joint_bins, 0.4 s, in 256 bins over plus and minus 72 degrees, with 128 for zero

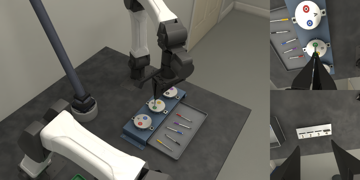R joints 0 28 71 84 89 0, 399 -294 118, -4 2 -100, 0 100 2, 75. L joints 33 -6 112 74 90 95, 244 127 114, 0 1 -100, -88 47 0, 4. Camera 529 -473 780, -38 61 -69, 85 53 0

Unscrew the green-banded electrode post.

128 128 128 128 128 128 255 128 127 130 128 127 133 89
